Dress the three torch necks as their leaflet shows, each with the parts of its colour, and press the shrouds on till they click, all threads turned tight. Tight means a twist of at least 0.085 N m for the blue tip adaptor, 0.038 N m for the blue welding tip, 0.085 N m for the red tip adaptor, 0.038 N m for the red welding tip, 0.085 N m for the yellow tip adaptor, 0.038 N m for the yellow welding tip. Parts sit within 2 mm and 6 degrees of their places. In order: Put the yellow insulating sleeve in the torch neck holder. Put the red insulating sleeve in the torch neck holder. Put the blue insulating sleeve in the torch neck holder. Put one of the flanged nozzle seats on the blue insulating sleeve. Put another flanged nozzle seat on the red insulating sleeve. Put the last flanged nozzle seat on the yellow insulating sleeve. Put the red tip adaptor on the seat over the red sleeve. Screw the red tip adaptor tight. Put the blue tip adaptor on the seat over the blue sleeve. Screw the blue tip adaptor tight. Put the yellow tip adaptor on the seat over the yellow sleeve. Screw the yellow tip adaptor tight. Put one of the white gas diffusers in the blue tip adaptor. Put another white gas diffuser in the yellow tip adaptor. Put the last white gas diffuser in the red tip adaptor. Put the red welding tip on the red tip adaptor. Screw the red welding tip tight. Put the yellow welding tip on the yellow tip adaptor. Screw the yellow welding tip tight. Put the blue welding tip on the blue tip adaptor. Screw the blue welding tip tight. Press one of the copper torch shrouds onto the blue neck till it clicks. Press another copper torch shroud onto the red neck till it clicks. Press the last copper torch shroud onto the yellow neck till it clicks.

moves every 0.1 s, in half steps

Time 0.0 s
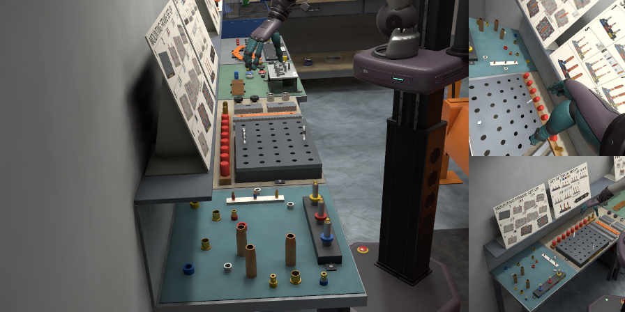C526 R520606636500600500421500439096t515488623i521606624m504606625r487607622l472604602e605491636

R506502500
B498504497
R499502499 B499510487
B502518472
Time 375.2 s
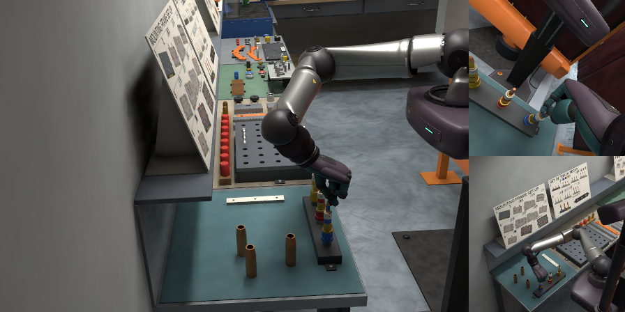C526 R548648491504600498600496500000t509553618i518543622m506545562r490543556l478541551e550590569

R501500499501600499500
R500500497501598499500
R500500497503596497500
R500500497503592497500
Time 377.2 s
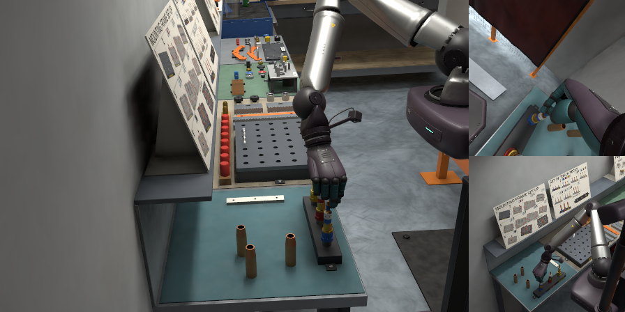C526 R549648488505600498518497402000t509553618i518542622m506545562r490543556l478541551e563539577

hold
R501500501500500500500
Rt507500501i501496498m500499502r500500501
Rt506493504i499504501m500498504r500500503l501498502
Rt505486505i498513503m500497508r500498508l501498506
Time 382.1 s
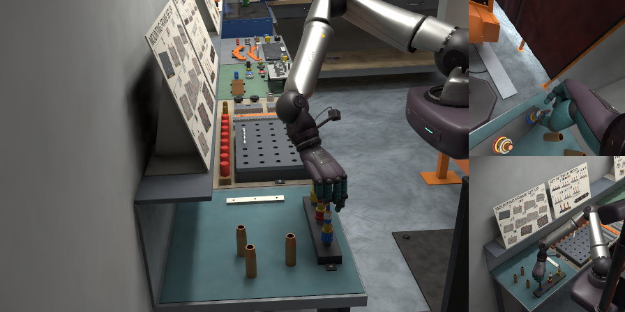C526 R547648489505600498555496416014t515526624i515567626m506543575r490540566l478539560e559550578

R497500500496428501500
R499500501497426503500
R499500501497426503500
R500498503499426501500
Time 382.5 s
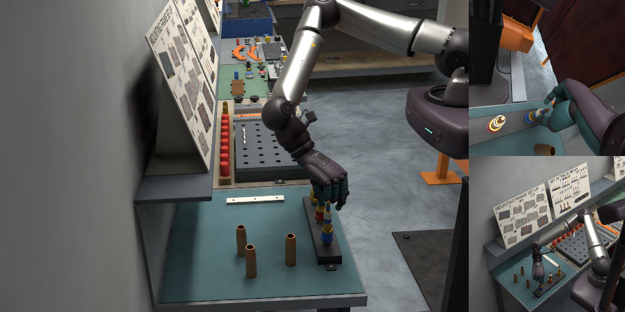C526 R546648489505600498581495442014t515526624i515567626m506543575r490540566l478539560e553555571

R501498501499426501500
R501498501499426501500
R501498501499426501500
R501500501499426501500
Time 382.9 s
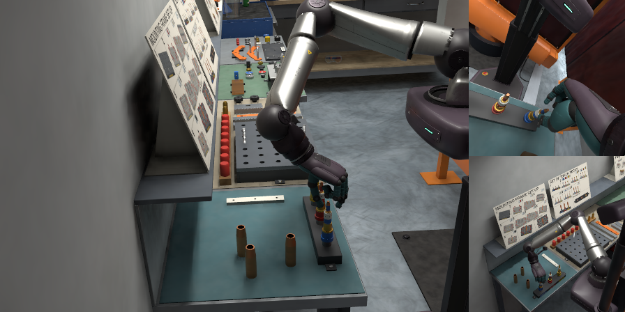C526 R546648490504600499599495487014t515526624i515567626m506543575r490540566l478539560e547557562

R503500500497426503500
R504500502497426503500
R503498503497428503500
R503498503499428501500
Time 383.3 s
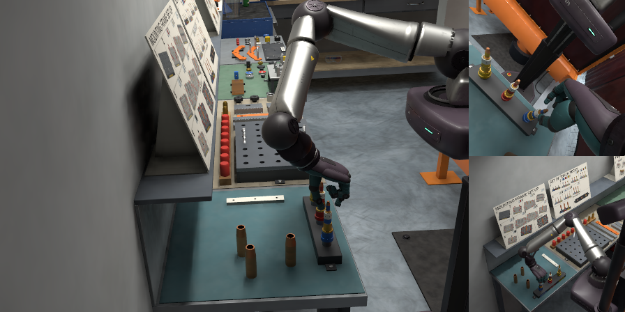C526 R546648490504600498595497530014t515526624i515567626m506543575r490540566l478539560e544557553

R503498503500426503500
R503498503500426503500
R503498503497426503500
R501498501497426503500
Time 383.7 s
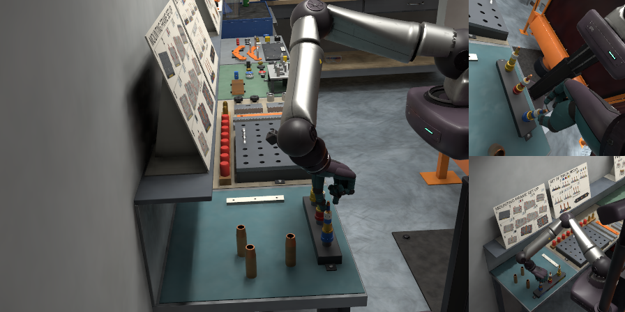C526 R546648490503600499575499567014t515526624i515567626m506543575r490540566l478539560e543555545

R503500503497426503500
R503500503497426503500
R504498502499426501500
R503498503499426501500
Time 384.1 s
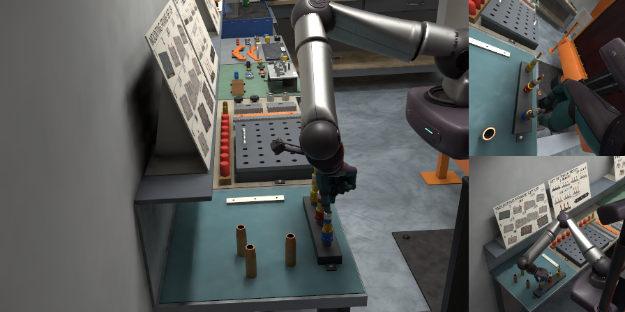C526 R546648490503600498540501592014t515526624i515567626m506543575r490540566l478539560e543553540

R504498502499426501500
R503498503497426503500
R503498503497428503500
R501498501497442503500
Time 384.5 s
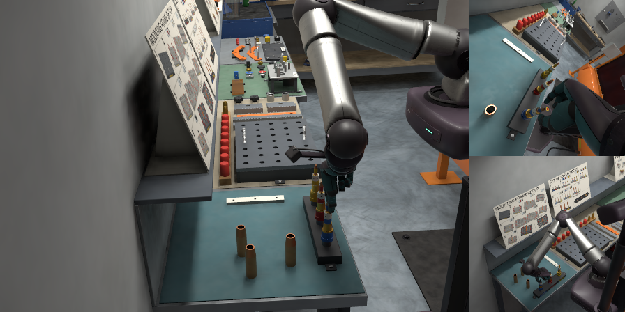C526 R546648490503600498498502600014t515526624i515567626m506543575r490540566l478539560e543549537

R501498501499464501500
hold
hold
hold
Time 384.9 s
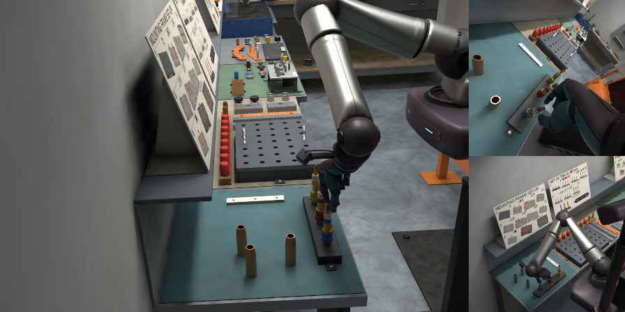C526 R546648490502600498482503598014t515526624i515567626m506543575r490540566l478539560e544547537

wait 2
Rt500505500i500495500
R501500501
Ri500494500
Rt500504500i501494500
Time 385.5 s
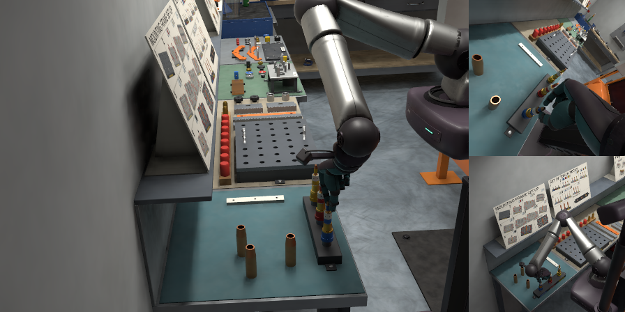C526 R546648490502600498482503598006t515531624i515561626m506543575r490540566l478539560e544547537

Rt500504500i501494500
Ri501494500
Rt499504500i500494500
Rt500499500i501494500
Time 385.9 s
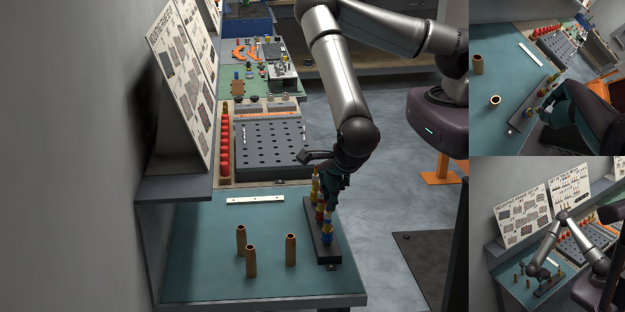C526 R546648490502600498482503598001t515534624i516555626m506543575r490540566l478539560e544547537

Rt500503499i500497498
Rt501508497i502493496m500500498r500500499l500500498
Rt501510497i501492496m500500497r500500497l501500497
Rt501507498i501495498m500500497
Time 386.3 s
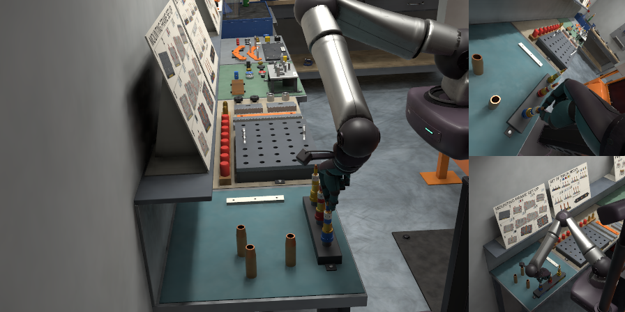C526 R546648490503600498482503598000t515536624i517552625m506543572r490540564l479539557e544547537

Ri501495498m500500497r500500497l501501497
Rm500500497r500500497
Rm500500497l500500498
Rm500500497r500500497l500500498
Rt501507498i501494498m500500497l500500498
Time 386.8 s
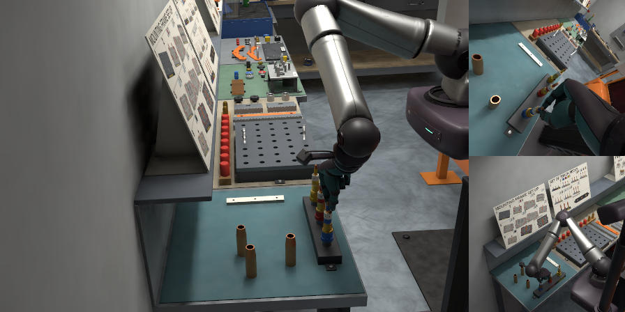C526 R546648490503600498482503598000t515535624i517552625m506543569r490540561l479540555e544547537

Rt501509497i501492497m500500497r500501497l500501498
Rt501511497i501490497m500500497l500501498
Rt502512496i502489495m500500497
Rt502513496i502487495m500501498r499501499
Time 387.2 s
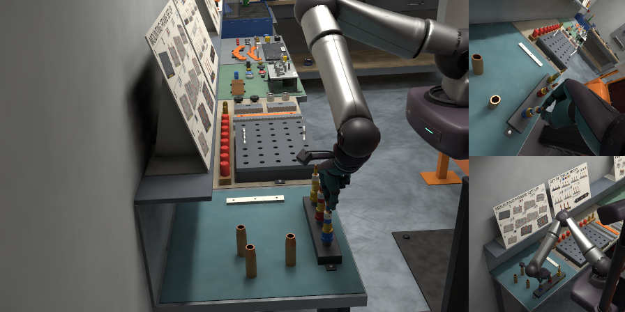C526 R546648490503600498482503598000t514537623i517551625m506544565r491541558l479541552e544547537

R501498501t503514495i502486494m500501498r499501499l500501499
hold
R500498500500508500500t504512496m500501499r500501499
R503498500500536500500i503486494
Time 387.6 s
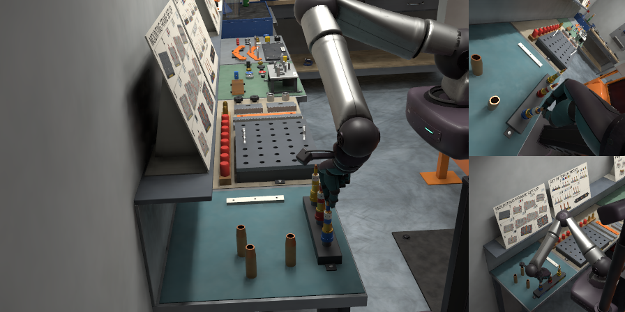C526 R546648490503600498483503599000t512542622i517550624m506545563r490542557l478542551e544547537

R503498500501568499500r500502499
R501498499501592499500t502498503i499505502m500498512r500498510l501497509
R501498499503602497500t502497503
R503498500504604499500t503498503
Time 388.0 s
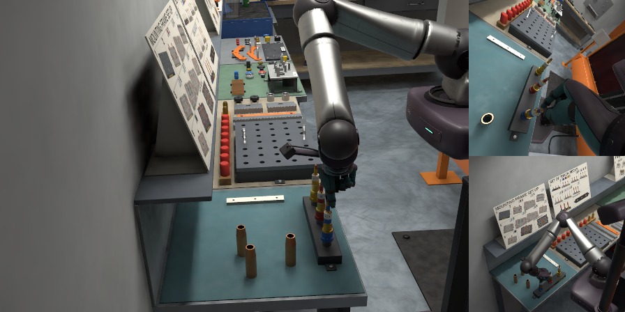C526 R547648490502600498527501596000t511544623i518553626m506543571r490540563l479539558e543550538

R504500502504604496500t504499500i499495498m500501503l500500502
R503500503503604497500t505507498i502487496m500501498r500501498l500501498
R500498503499480501500t506514494i504481492m500500497r500500497l501500497
Rt506515494i503482492m500500497r500500497l501500497
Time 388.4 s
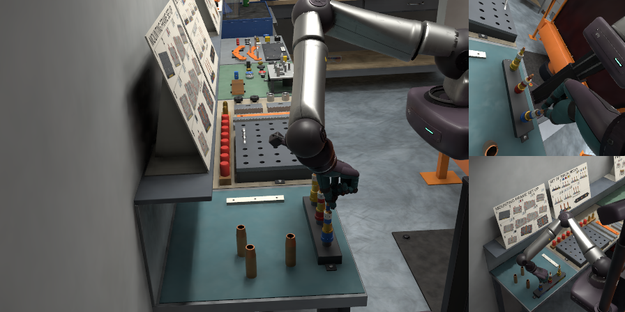C526 R547648490502600498568500573000t509544623i517551625m506544572r490541564l479539558e543552543

R501498501i503483493m500500497r500500497l501500497
Rm500500497r500500497
Rm500500497r500500497l500500498
Rt506512495i501485493l500500498
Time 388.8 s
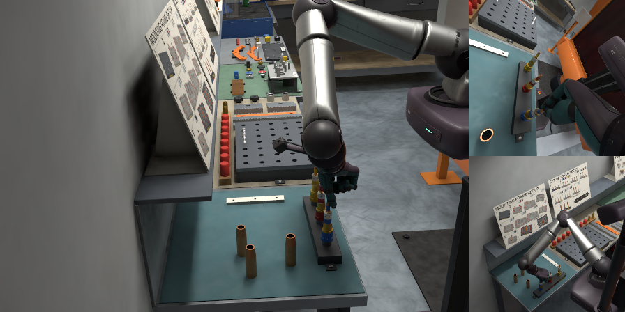C526 R547648490502600498546501589000t510545623i518549625m506544569r490540561l479539555e543550539

R501498501500502500500t506503498i500495497m500500501r500500501l500500501
Rt505490501i497510501m500500504r500501504l500500503
Rt505482502i496518501m500500506r500500504
Ri497517501r500500502
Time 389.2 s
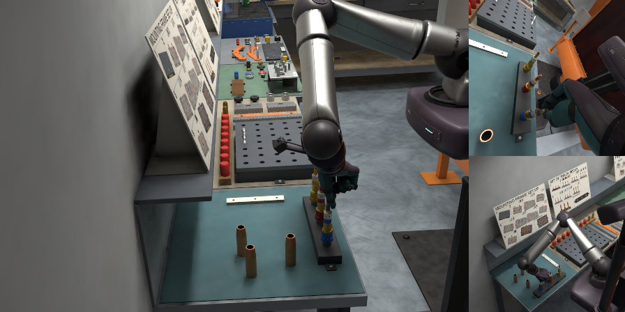C526 R547648490502600498547500588000t511540622i517556625m506543572r490540563l479539557e543550539

Rt505485502r500500502l500500502
R500500503t504490501r500500502
Rt501497500l500500502
Rt500501500
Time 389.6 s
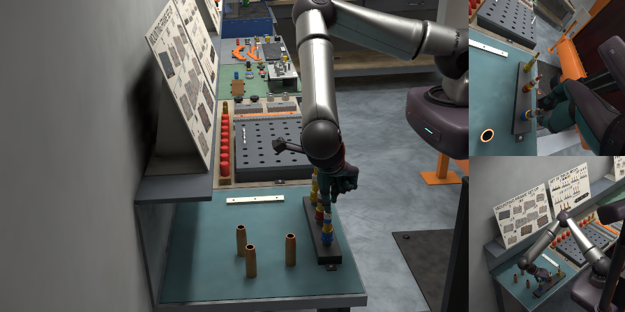C526 R547648490502600498547501588017t516524624i515567626m507544574r490540566l479539559e543550539

hold
Rt499502500
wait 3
R501498501500498500500
R500498500
